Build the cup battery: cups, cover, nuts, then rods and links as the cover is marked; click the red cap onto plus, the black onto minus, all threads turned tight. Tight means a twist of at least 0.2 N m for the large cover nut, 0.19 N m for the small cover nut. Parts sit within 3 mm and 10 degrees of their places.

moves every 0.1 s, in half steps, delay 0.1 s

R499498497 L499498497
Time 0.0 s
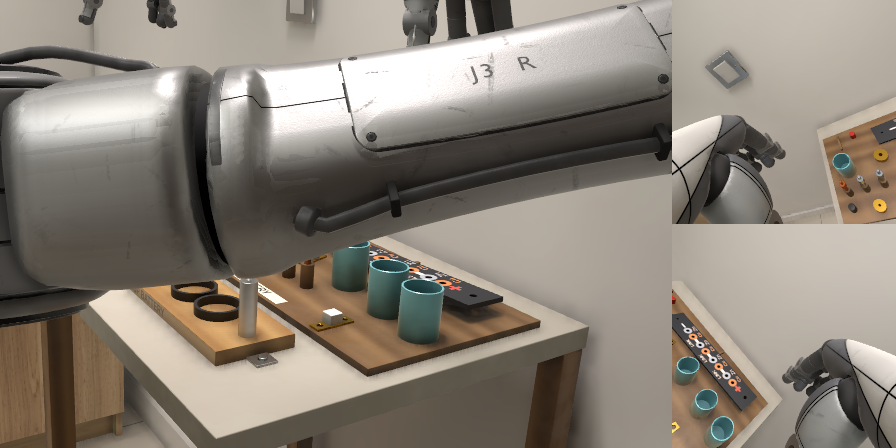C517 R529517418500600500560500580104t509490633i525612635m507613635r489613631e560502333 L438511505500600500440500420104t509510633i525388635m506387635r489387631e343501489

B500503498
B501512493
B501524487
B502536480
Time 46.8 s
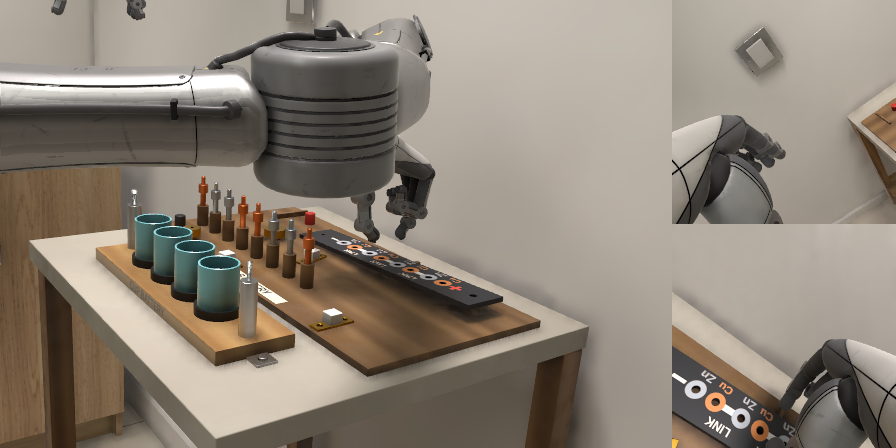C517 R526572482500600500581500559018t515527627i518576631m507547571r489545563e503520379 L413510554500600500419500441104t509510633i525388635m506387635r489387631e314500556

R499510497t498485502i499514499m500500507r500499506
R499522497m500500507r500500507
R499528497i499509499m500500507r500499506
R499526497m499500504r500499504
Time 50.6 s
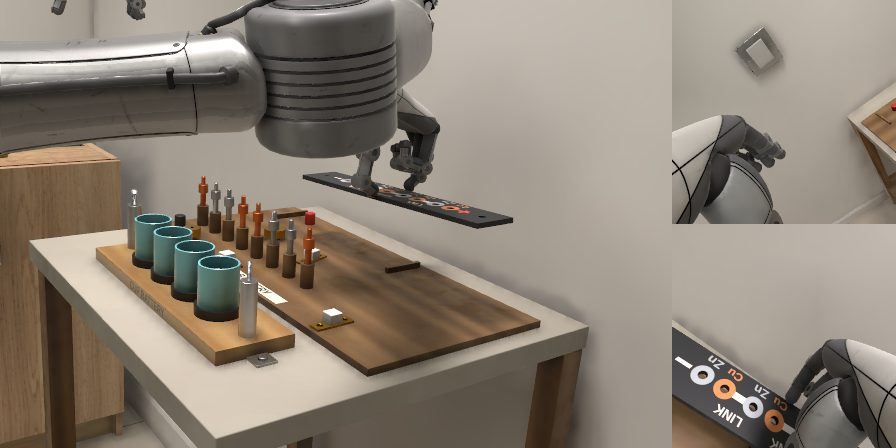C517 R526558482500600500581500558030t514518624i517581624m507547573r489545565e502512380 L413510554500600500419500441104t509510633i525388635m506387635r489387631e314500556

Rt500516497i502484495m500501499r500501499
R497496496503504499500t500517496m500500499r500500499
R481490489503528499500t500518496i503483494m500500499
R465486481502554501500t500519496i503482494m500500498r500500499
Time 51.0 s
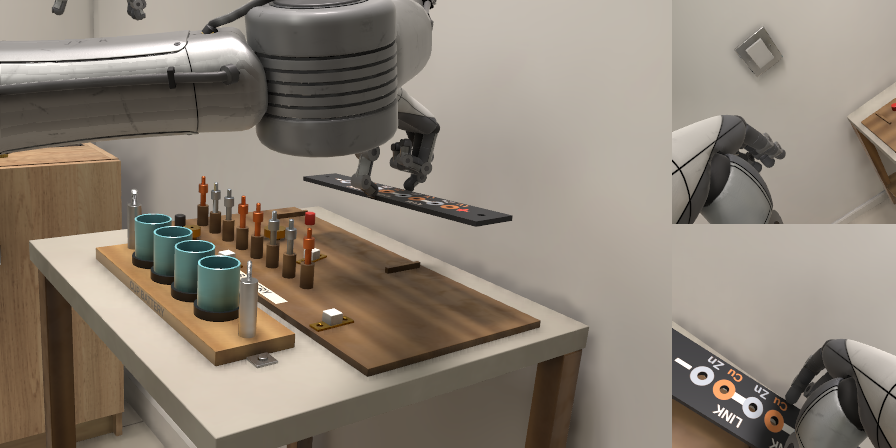C517 R525557482500600501585500552030t514518624i517581624m507548571r489545563e502511380 L413510554500600500419500441104t509510633i525388635m506387635r489387631e314500556

R450484474500574500500t500520495i503481493
R445488471500582500500t501520495r500501499
R443492470500584500500t500521495i503480493m500500499
R443494470500584500500t501522494i504479492r500500499e480462564
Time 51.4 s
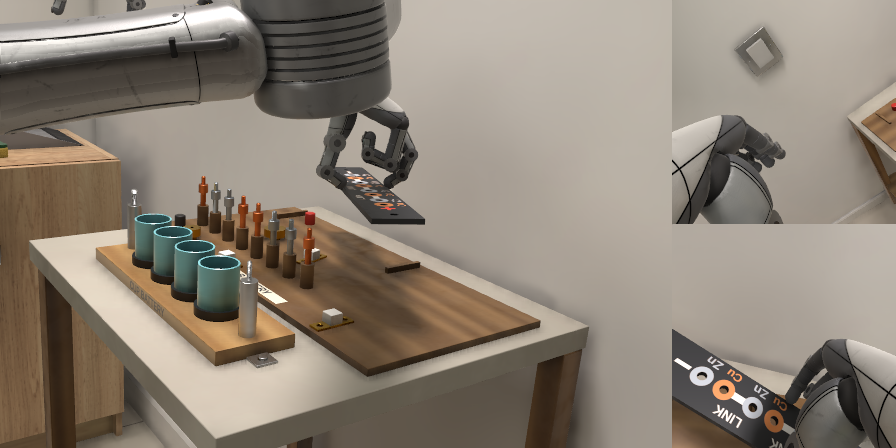C517 R515555476500600502600500501030t514518624i517581624m507548570r489546562e500506388 L413510554500600500419500441104t509510633i525388635m506387635r489387631e314500556

R442494468500584500500t501523494i504478492r500500499e470432561
R442492468500586500500t501524494i503478491m500501499e463422562
R442492468500586500500t501524494r500501499e460426561
R444494469500584500500t501524494e459436558
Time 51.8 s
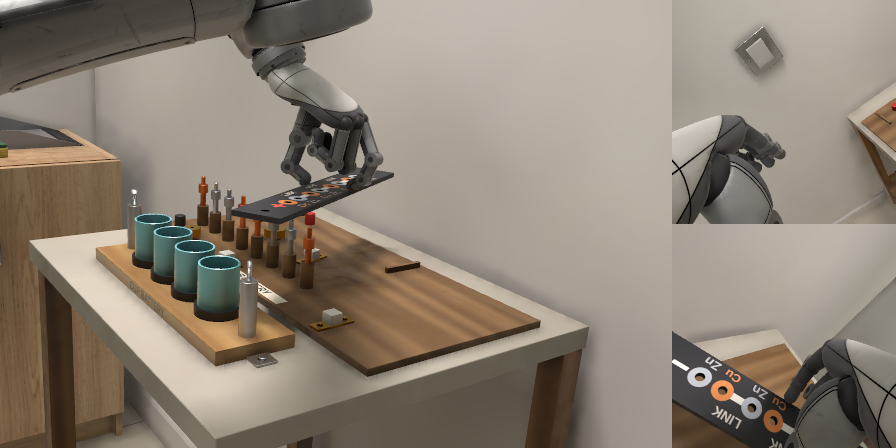C517 R503555471502600503583500445030t514518624i517581624m507549569r489546561e494492399 L413510554500600500419500441104t509510633i525388635m506387635r489387631e314500556

R445496467498584499500t501524494m500500499e457440553
R445496467500586500500t501524493e456442545
R444494469500586500500t501524493e455442538
R444494469500586500500t501524494e456446532
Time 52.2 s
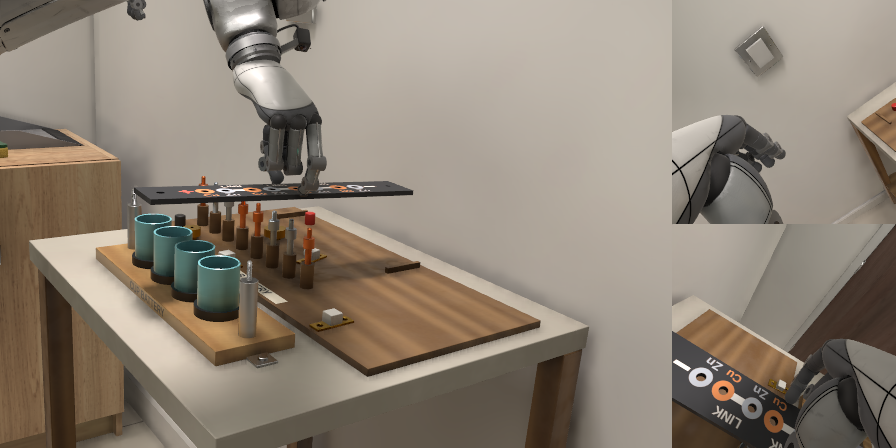C517 R492554465505600502538500408030t514518624i517581624m507549568r489547561e485480407 L413510554500600500419500441104t509510633i525388635m506387635r489387631e314500556

R444494469498586499500t501524494e470464521
R444496469498586499500t501524494e491488505
R444496469500584500500t501524494e508502488
R445498467500584500500t501524494e515506474
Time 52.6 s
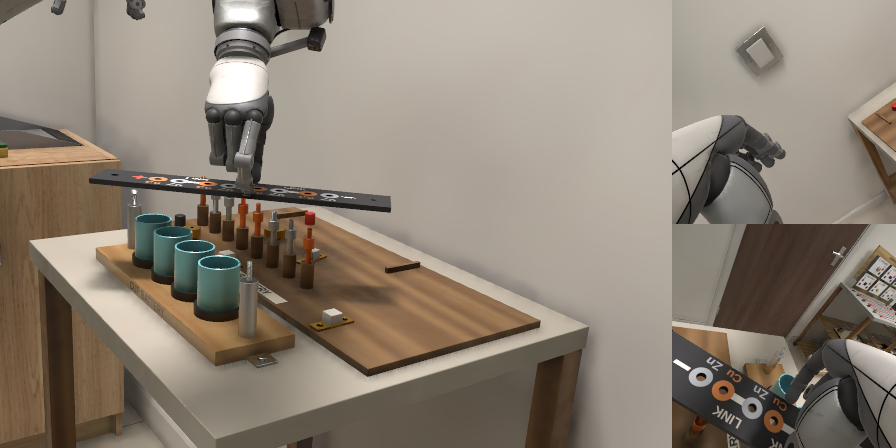C517 R481554459507600498480500402030t514518624i517580624m507549568r489547561e482474407 L413510554500600500419500441104t509510633i525388635m506387635r489387631e314500556

R444498469500586500500t501524494
R446498469500584500500t501524494
R449498471499576502500t501524494
R457498475499566502500t501524494i504477491
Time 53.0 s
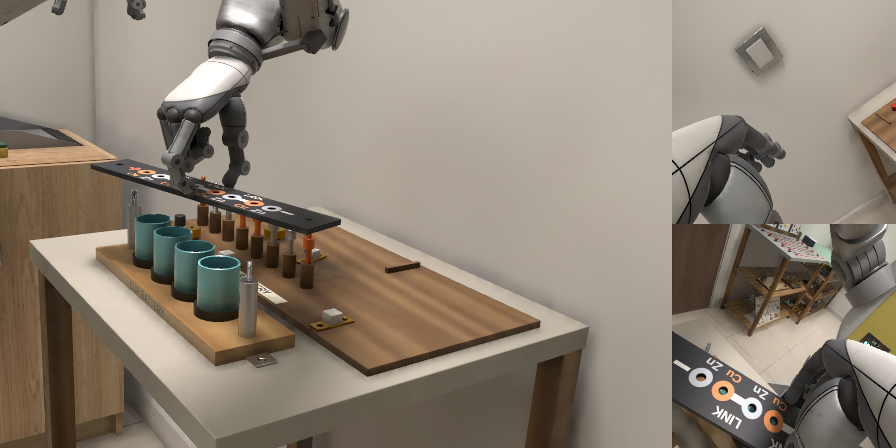C517 R470554453507600495430501428030t514518624i517580624m507549568r489547561e485474398 L413510554500600500419500441104t509510633i525388635m506387635r489387631e314500556

R473498483499542502500t501524494
Rt501524494
Rt501524494
Rt501524494
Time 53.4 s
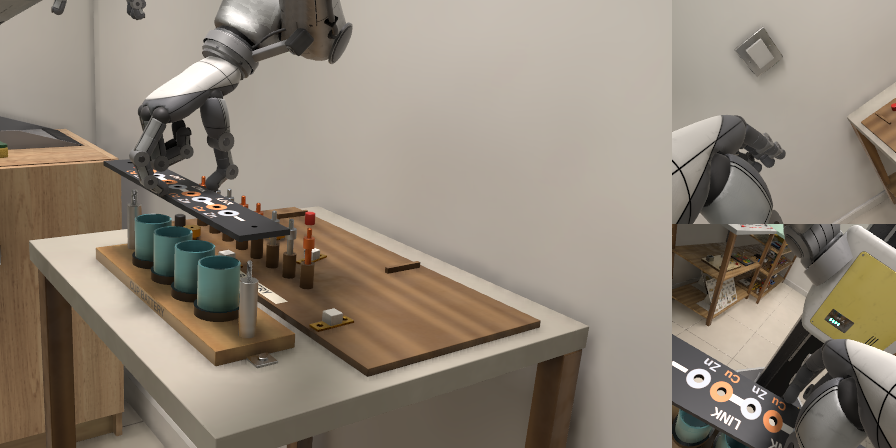C517 R467554451505600493418500442030t514518624i518580624m507549568r489547561e486474394 L413510554500600500419500441104t509510633i525388635m506387635r489387631e314500556

R499500497t501524494
R499514497500502500500t501524494
R497528496500504500500t501524494
R499530497498504499500t501524494
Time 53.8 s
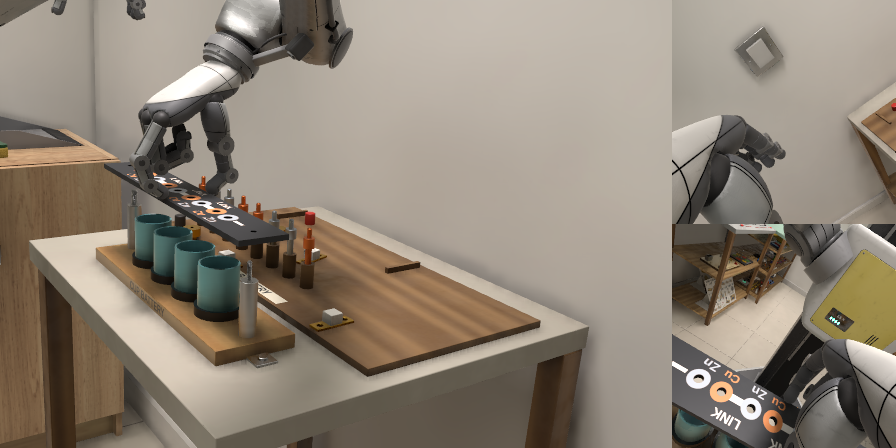C517 R467557451505600492418500443030t514518624i518580624m507549568r489547561e487475395 L413510554500600500419500441104t509510633i525388635m506387635r489387631e314500556

R499522497t501524494
R499516497t501524494
R499514497503500499500t501524494
R499508497t501524494
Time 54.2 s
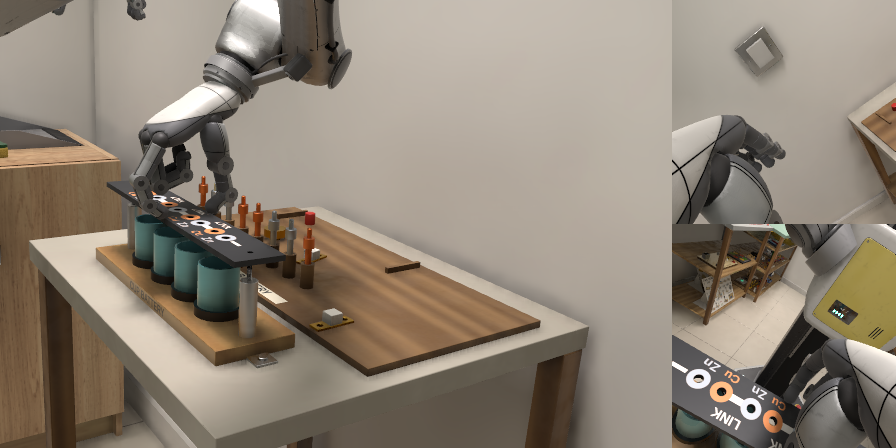C517 R467561451505600492417500444030t514518624i518580624m507549568r489547561e488477396 L413510554500600500419500441104t509510633i525388635m506387635r489387631e314500556

Rt501524494
Rt501524494
Rt501524494
R499500497t502524494
R499506497t502524494
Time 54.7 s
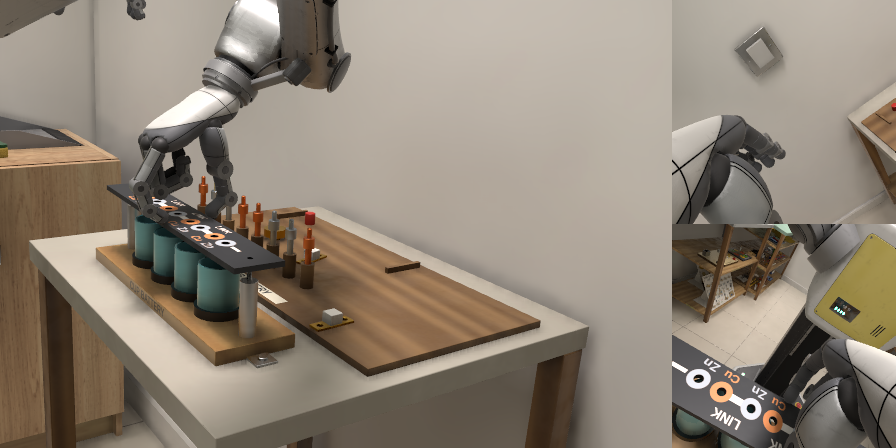C517 R467562451506600493417501444030t514518624i518580624m507549568r489547561e488478396 L413510554500600500419500441104t509510633i525388635m506387635r489387631e314500556

R499514497t502524494
R499518497498502499500t502524494
R499518497t501518496i501483494
R499512497t500506499i500494498
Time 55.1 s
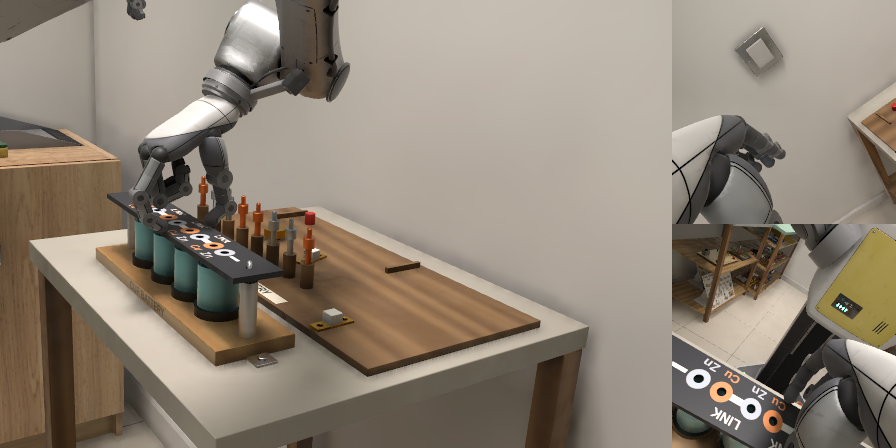C517 R467565451506599492417500445030t514518624i518580624m507549568r489547561e489479397 L413510554500600500419500441104t509510633i525388635m506387635r489387631e314500556

Rt500500501i500501500
Rt500499501
Rt500499501i500502500
Rt500498501i500502500
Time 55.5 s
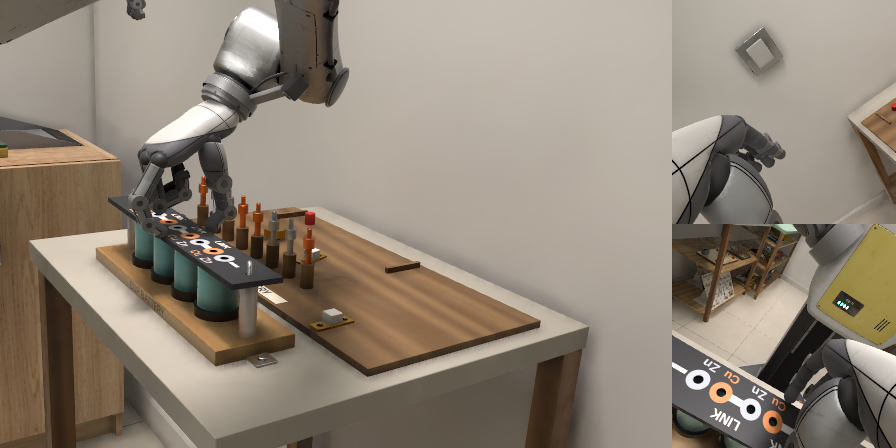C517 R467566451506599492417500445031t514517625i518581624m507549568r489547561e489480397 L413510554500600500419500441104t509510633i525388635m506387635r489387631e314500556

Rt499496504i500504502
Rt498490507i500508507m500499504r500499503
Rt498490506i499508507m500499506r500499505
Rt499496502m500500506r500499506
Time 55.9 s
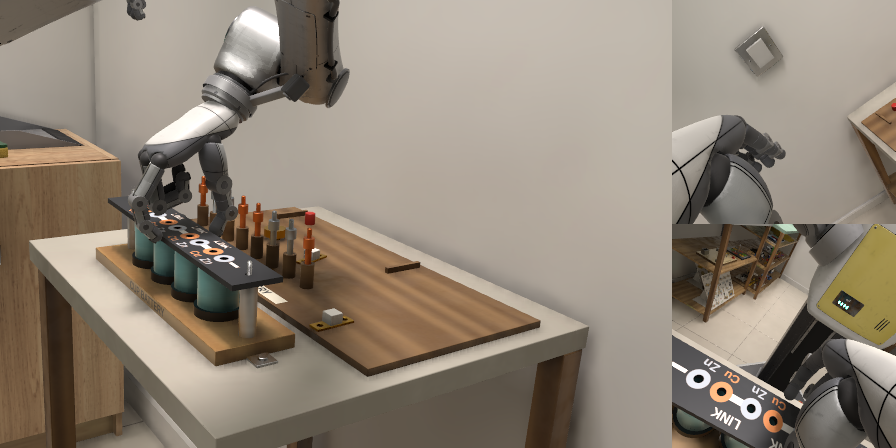C517 R467566451506599492416500445045t512508632i518590630m507548571r489546564e489480397 L413510554500600500419500441104t509510633i525388635m506387635r489387631e314500556

Rt501502499i499501501m500500507r500499505
Rt501504498m500500506r500498505
Rm500499504
Rm500499502r500499502
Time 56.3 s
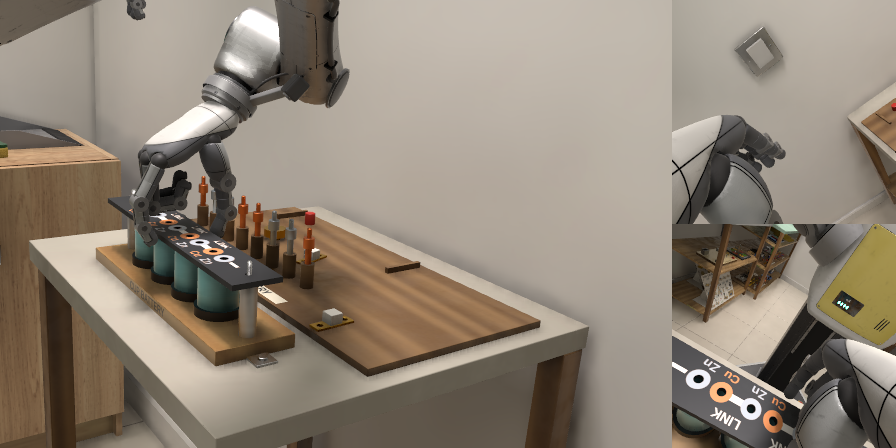C517 R467566451506599492416500445042t512511630i517591631m507547579r489544570e489480397 L413510554500600500419500441104t509510633i525388635m506387635r489387631e314500556

hold
Rr500500501
hold
R499496497
R499482497
R501468498
R501462498
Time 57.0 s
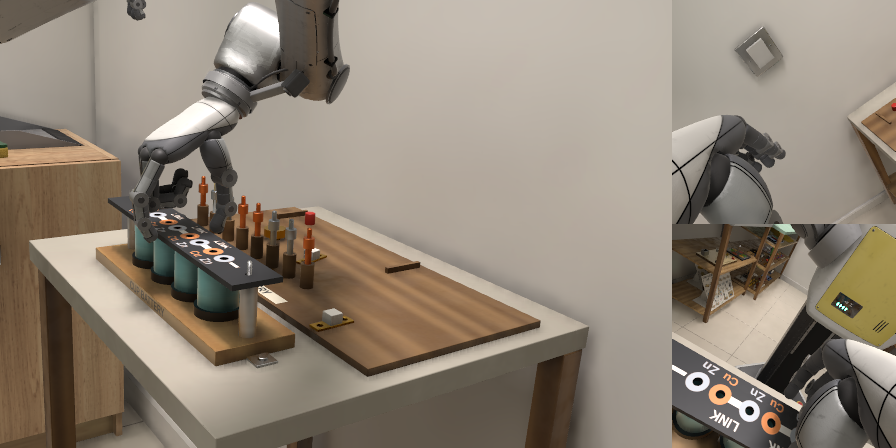C517 R467563451506599492416500445042t512511630i517591631m507547580r489544571e488478396 L413510554500600500419500441104t509510633i525388635m506387635r489387631e314500556

R499466497
R499478497
hold
hold
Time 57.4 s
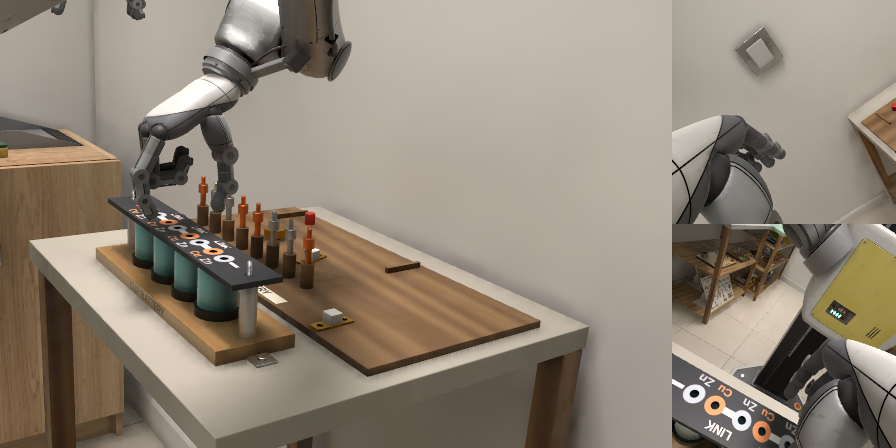C517 R467558451506599492416500445042t512511630i517591631m507547580r489544571e488476395 L413510554500600500419500441104t509510633i525388635m506387635r489387631e314500556

hold
Ri500501501m500500501
Rt499495502i501506503m499501512
Rt498488504i505514504m498510534
Rt497484503i506517502m499540549
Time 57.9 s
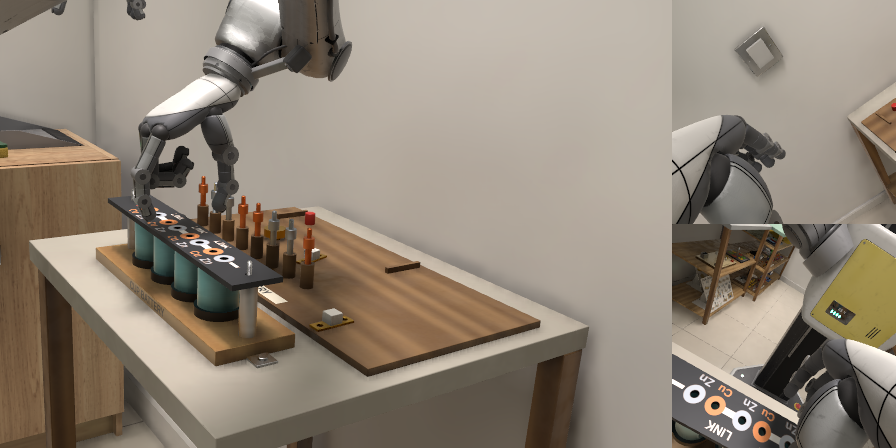C517 R467558451506599492416500445053t511505633i519599635m506548597r489544571e488476395 L413510554500600500419500441104t509510633i525388635m506387635r489387631e314500556

Rt498486500i506509501m501556539
Rt499491499i504506500m502551517
Rm501529503
hold
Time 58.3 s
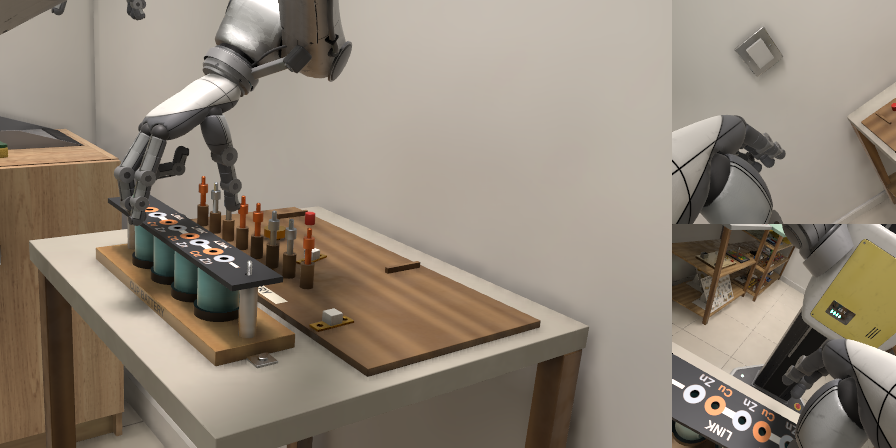C517 R467558451506599492417500445104t509490633i525612635m507609636r489544571e488476395 L413510554500600500419500441104t509510633i525388635m506387635r489387631e314500556

hold
R495498520502476501500t501507501i501495500m500495499
R490496548503450504500t502510501i500492500m500491499
R484496579503424504500t502512501i500490500m500489500
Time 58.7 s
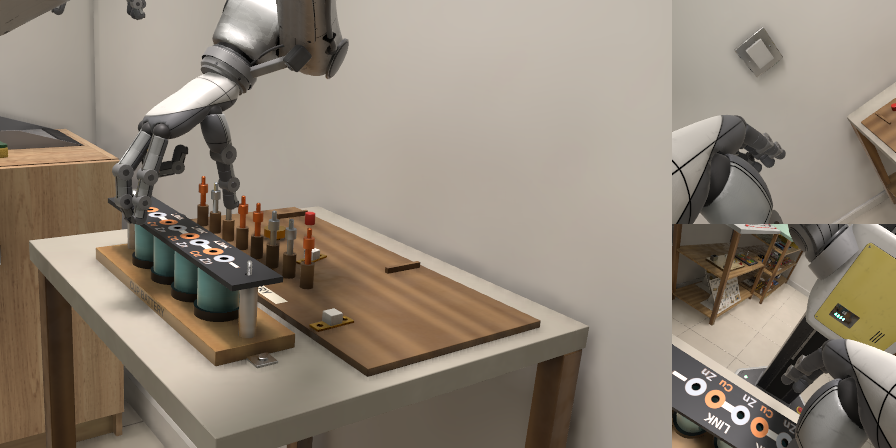C517 R466558456506600494426500432094t510496634i526606635m506607635r489544571e486477402 L413510554500600500419500441104t509510633i525388635m506387635r489387631e314500556

R481496600503406504500t502511500i500490500m500490500e446514631
R478498609503394504500t502510500i500490500m500490500e430514635
R477502611503390504500t502510500i500490500m500490500e422516625
R480512610503390504500t502510500i500490500m500490500e413510611
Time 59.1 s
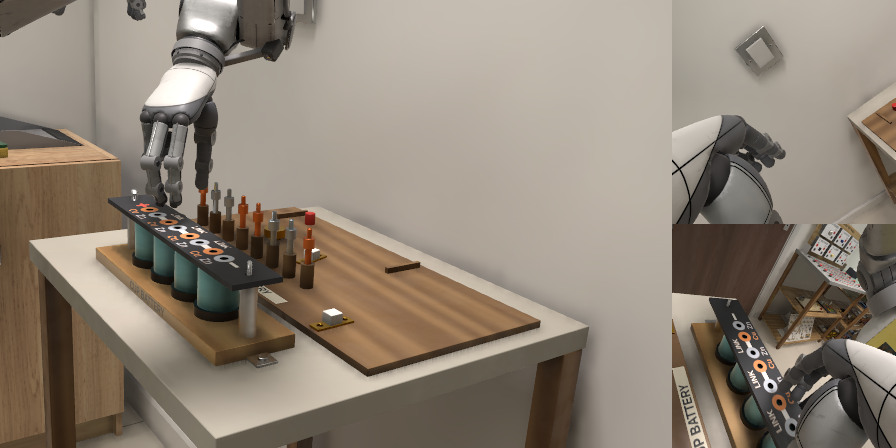C517 R462558478504600499488499401067t512510634i525593635m506594635r489544571e474480427 L413511555500600500419500441104t509510633i525388635m506387635r489387631e314500556

R481522609500392504500t502511500i500490500m500489500e408504598
R483534600501394503500t502510500i500489500m500489500e422510580
R486546584499402502500t501504500i500494500m500493500e444520557
R491550556499420502500t500506499i500496499m500497499r500500499
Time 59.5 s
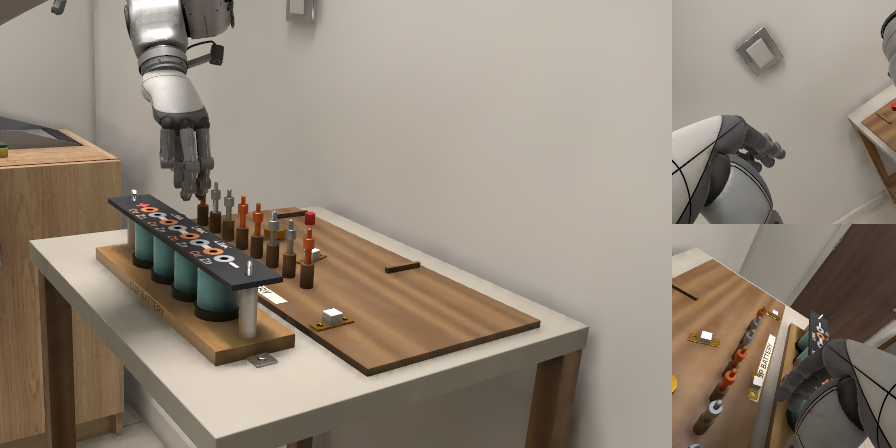C517 R458565498500600499557499418043t514521634i525580635m506580635r489544571e458482443 L413511554500600500419500441104t509510633i525388635m506387635r489387631e315500556

R495546529502442501500t500498500i500499500m500499500r500499500
R498528508503468499500t500501500i500497500m500497500r500499500
R500508500503488499500t500502500i500499500m500499500r499500500
Rt501516497i499494499m500493498r500501498
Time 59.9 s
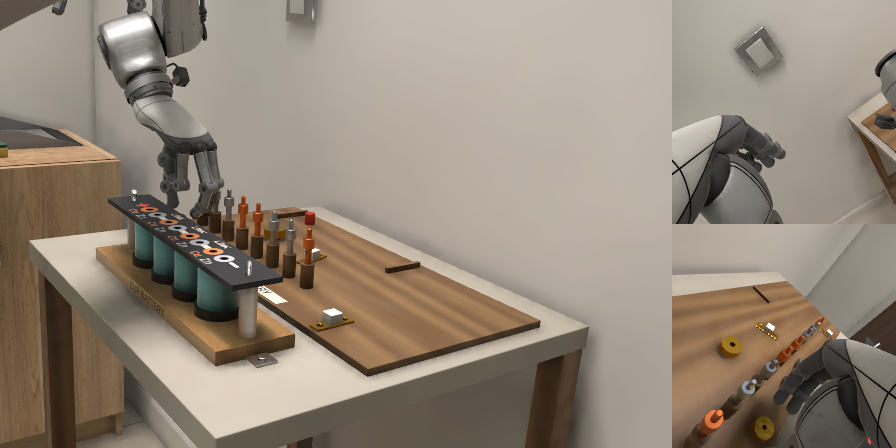C517 R458572502500600499577499436039t514523634i525578635m506578635r489543571e457484445 L413510554500600500419500441104t509510633i525388635m506387635r489387631e315500556

R499498497t500501500i500499500m500499500r500501500
R502502496t500503500i500498500m500498500
R506514496t499494502i501502501m500502502
R510528498m500501501
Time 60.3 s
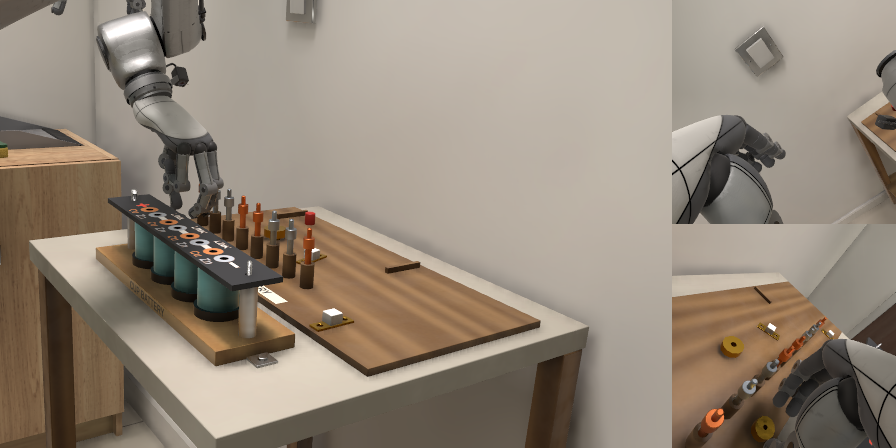C517 R458573502500600499577499436032t515528634i525576635m506576635r489544571e457485445 L413510554500600500419500441104t509510633i525388635m506387635r489387631e315500556

R507536499
R504536497
R500522496
hold
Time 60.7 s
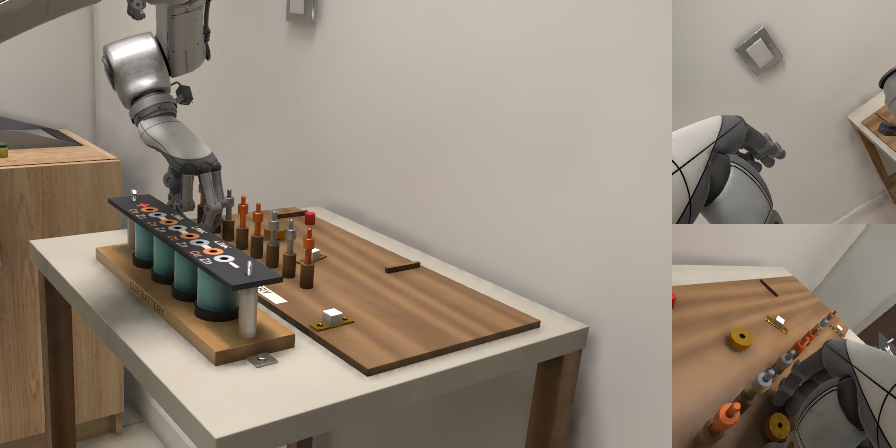C517 R459580503500600499577499436035t514525634i526577635m506576635r489544571e458489446 L413511554500600500419500441104t509510633i525388635m506387635r489387631e315500556

hold
R499498497t500503500i500498500m500498500
Rt501506500i500495500m500495500
Rt501506500i500495500m500495500
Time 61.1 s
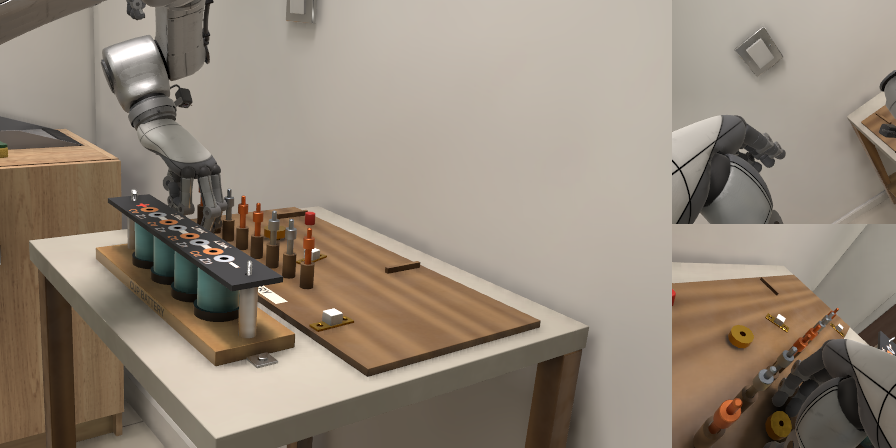C517 R459580502500600500577499436030t515528634i526575635m506574635r489544571e458489446 L413510554500600500419500441104t509510633i525388635m506387635r489387631e315500556

Rt501505500i500495500m500495500
Rt501504500i500495500m500495500
Rt501504500i500495500m500495500
Rt500502500i500494500m500494500
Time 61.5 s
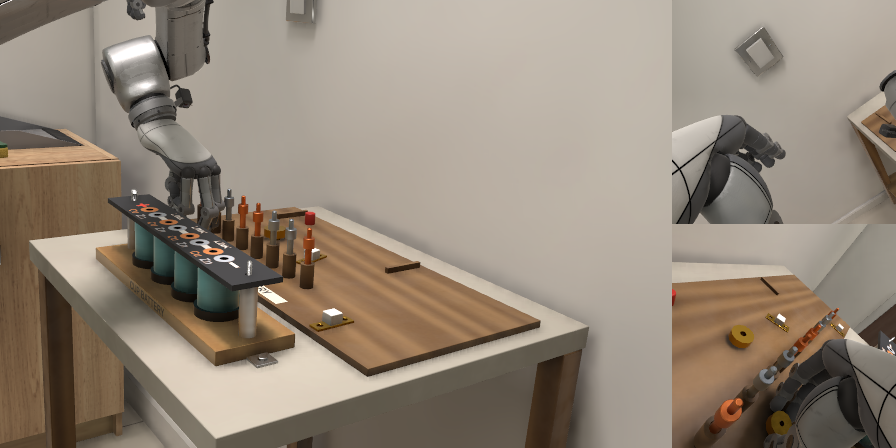C517 R459580502500600500577499436019t516533635i526568636m506568636r489544571e458489446 L413510554500600500419500441104t509510633i525388635m506387635r489387631e315500556

Rt500500499i500497500m500500499
Rt501507498i499498499m500498498
Rt501514496i499497498m500496497r500500497
Rt501512497
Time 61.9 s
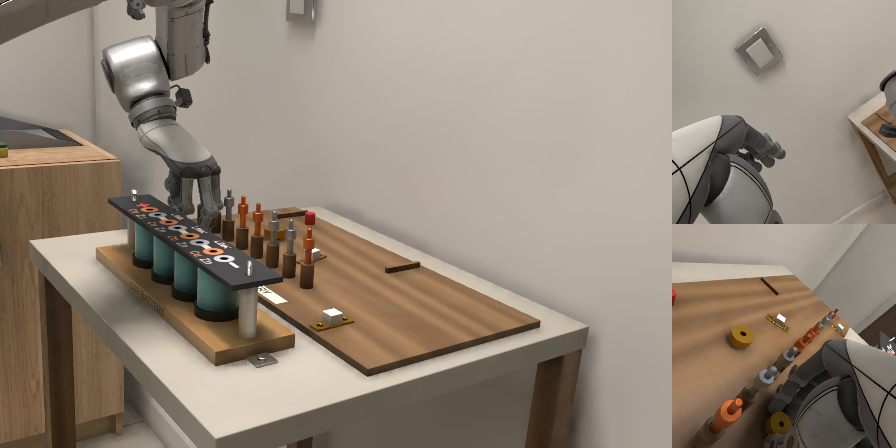C517 R459580502500600500577499436017t516534634i526567635m506567635r489544570e458489446 L413510554500600500419500441104t509510633i525388635m506387635r489387631e315500556

Rt501510498i499495499r500500497
Rt501509498i499495499m500495499r500500497
Rt501509498r500500497
R499498497t501510497r500500497
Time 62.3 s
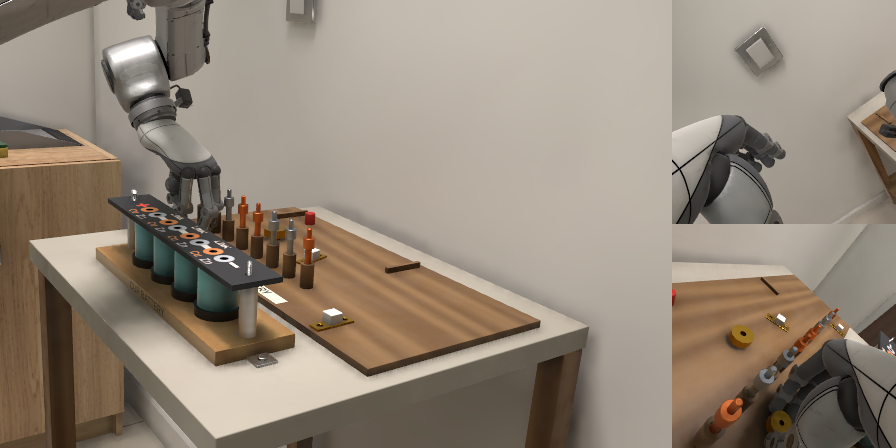C517 R459580502500600500577499436017t516535634i526567636m506567635r489544566e458489446 L413510554500600500419500441104t509510633i525388635m506387635r489387631e315500556

R499496497t501510497r500501497
R499490497t500510497r500501497
R501480494502496501500t500509498r500501497
R505460480502480501500t500509498
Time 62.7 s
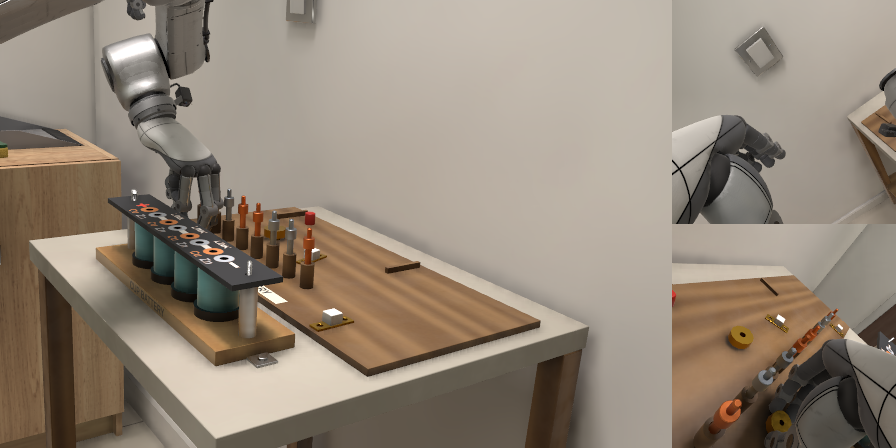C517 R459578502500600500577500437016t516535634i526567636m506568636r489545562e458488445 L413511554500600500419500441104t509510633i525388635m506387635r489387631e315500556

R512440461500462500500t500509497r500501498
R521434434500450500500t500510497m500494498
R528442414500442500500t501512496i499494498m500494497r500501499e541418402
R534454401500440500500t501513496i499493498m500493497
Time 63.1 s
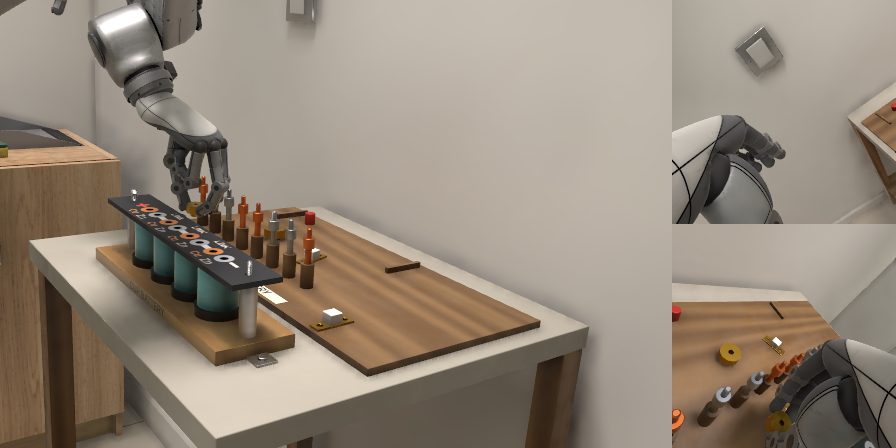C517 R463567491500600501594500465016t516535634i526567636m506567635r489546560e465472430 L413510554500600500419500441104t509510633i525388635m506387635r489387631e315500556

R534462397498440499500t501514496
R535468395498440499500t501514496
R535472395498440499500t501513496
R536476393498440499500t500513496e544480344
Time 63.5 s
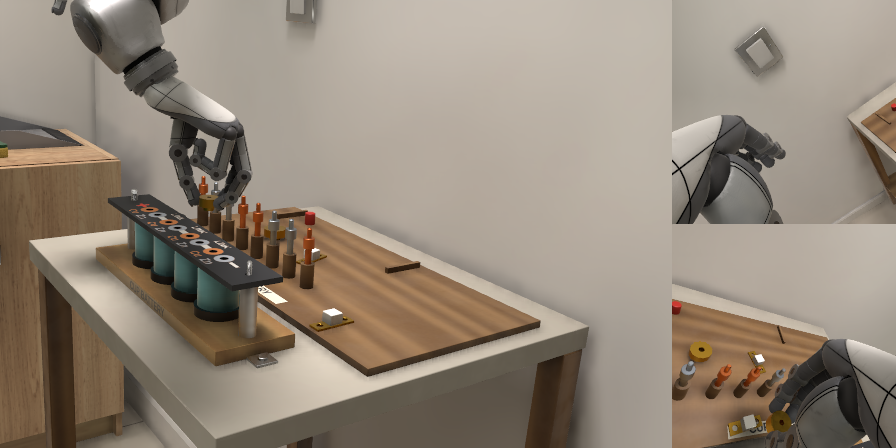C517 R471560470501600500600499508016t516535634i526567635m507567635r489547560e475462402 L413510554500600500419500441104t509510633i525388635m506387635r489387631e314500556

R534480392500440500500t500513496e538494329
R534482392499440502500t500513496e531510315
R534486392497440501500t500513496e523530305
R537488391498440499500t500513496e507548297
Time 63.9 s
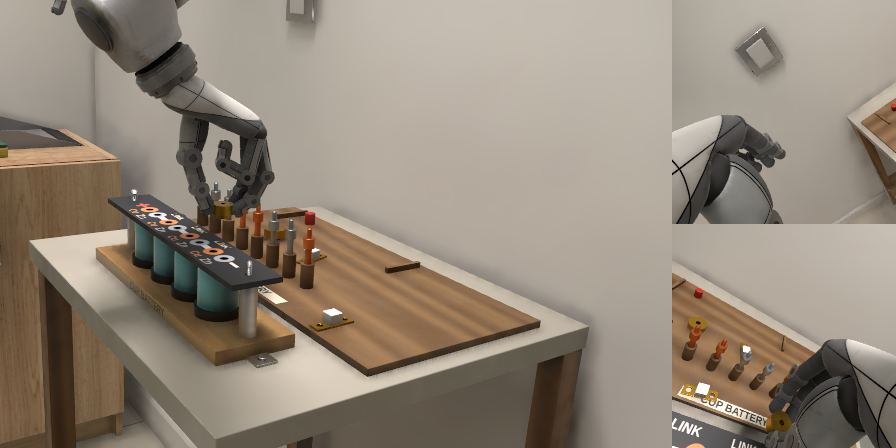C517 R478557449500600500587500549016t516535634i526567635m507567635r489547560e482463365 L413510554500600500419500441104t509510633i525388635m506387635r489387631e314500556

R536490393500440500500t500513496e490566295
R533492398500442500500t500513496e475578308
R532496407500448500500t500513496e464582336
R526502428500458500500t500513496e465568383
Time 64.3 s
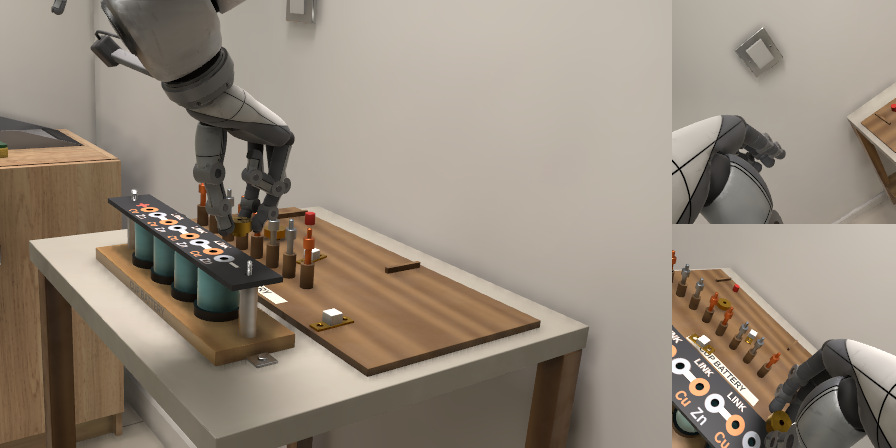C517 R485556429501600500561499579016t516535634i526567635m507567635r489547560e478478326 L413510554500600500419500441104t509510633i525388635m506387635r489387631e314500556

R519504451500472500500t500513496
R508504475500484500500t500513496
Rt500513496
R498498499t500513496
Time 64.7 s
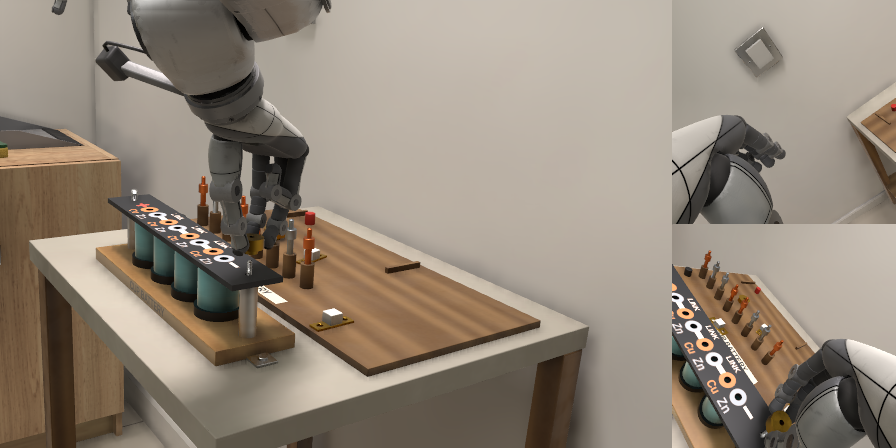C517 R488557422501600501549499587016t516535634i526567635m507567635r489547560e474485315 L413510554500600500419500441104t509510633i525388635m506387635r489387631e314500556

Rt500513496
Rt500513496
Rt500513496
Rt500513496
R496498500t500513496
Rt500513496
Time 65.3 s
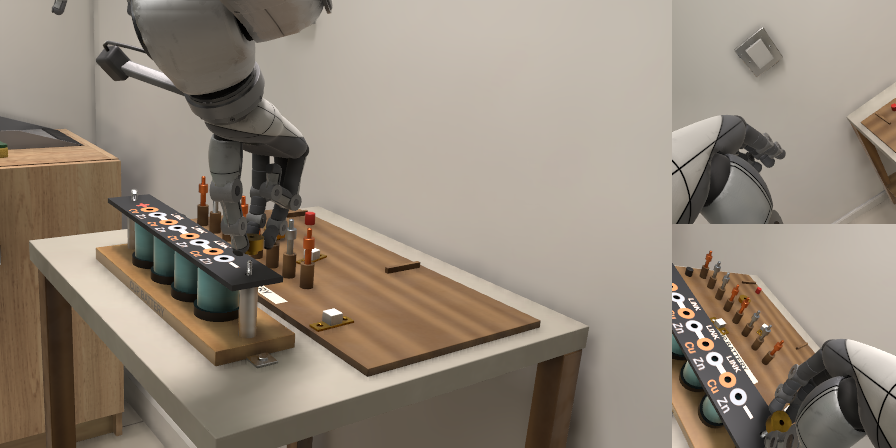C517 R488556422501600501549499587016t516535634i526567635m507567635r489547560e474485315 L413510554500600500419500441104t509510633i525388635m506387635r489387631e314500556

Rt500513496
Rt500513496
Rt500513496
R499502497t500513496
R499508497t500513496
R499512497t500513496
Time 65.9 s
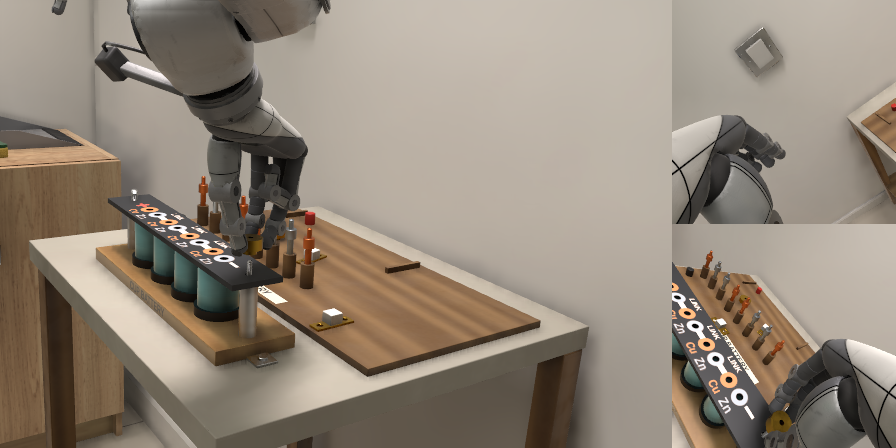C517 R487557422501600501549499587016t516535634i526567635m507567635r489547560e474485316 L413510554500600500419500441104t509510633i525388635m506387635r489387631e314500556

R498514499t500513496
R498510499t500513496
Rt500513496
Rt500513496
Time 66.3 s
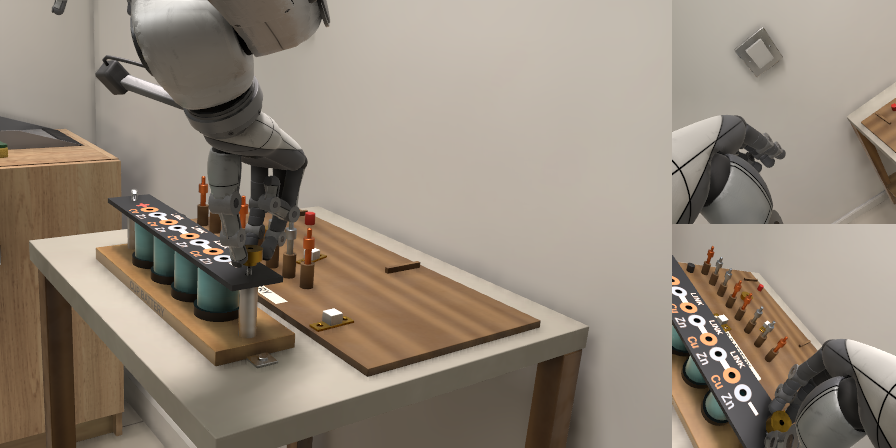C517 R487559422501600501549499587016t516535634i526567635m507567635r489547560e475485316 L413510554500600500419500441104t509510633i525388635m506387635r489387631e314500556

Rt500513496
Rt500513496
R498500499t500513497
R500504500497500501500t500512497
R500508500t500512497m500494498
R500508500t500512496
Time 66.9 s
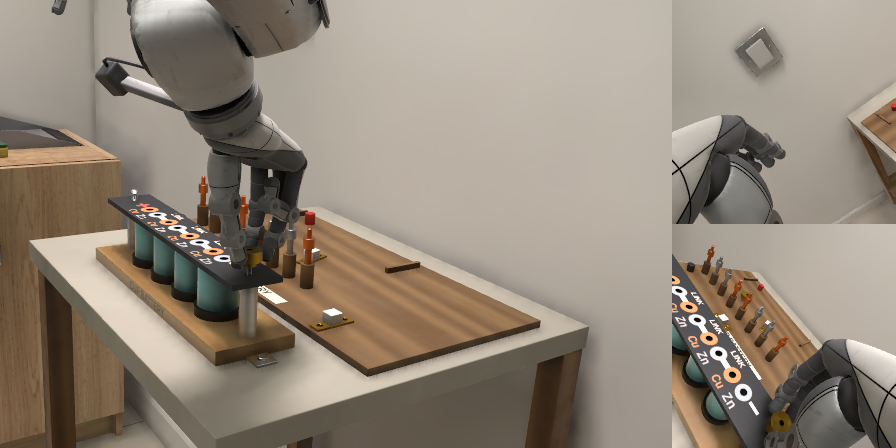C517 R488560422500600500549500587016t516535634i526566635m507567635r489547560e475485317 L413510554500600500419500441104t509510633i525388635m506387635r489387631e314500556

R499506497500516500500t500513496
R499504497500546500500t499509498i499496499m500496499
R498502499500576500500t499509498m500497499e521454563
R500500500500598500500t499509497m500496498
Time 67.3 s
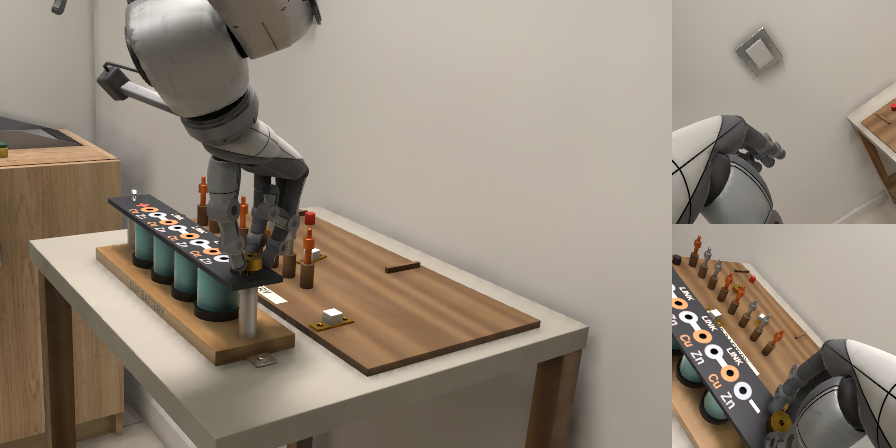C517 R488561422499600500566501575016t516534634i526566635m507567635r489547560e477481323 L413510554500600500419500441104t509510633i525388635m506387635r489387631e314500556

R500500500498610499500t500511497i499495498m500495498
R500500500498614499500t500512496e532438651
R500500500498614499500t500513496i499495498m500495498
R499500497498614499500t500513496
